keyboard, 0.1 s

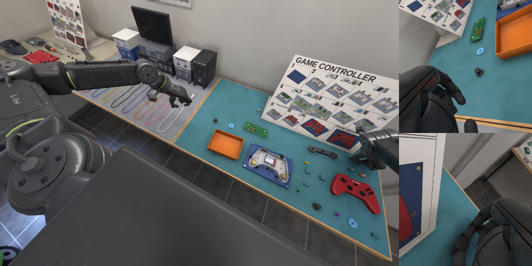R 685 562 191, 0 100 0, 97 0 -26, 11, tips 15 22 91, 15 55 92, 5 37 54, -9 35 48, -18 34 44. L -80 447 407, 0 100 0, -98 0 -19, 12, tips 14 -22 90, 14 -57 92, 6 -37 63, -9 -34 56, -18 -33 50. Base. Head 29 59. Camera 569, 0 86 52, 100 0 0

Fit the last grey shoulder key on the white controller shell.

R> a11 r7 w1 q5 x11
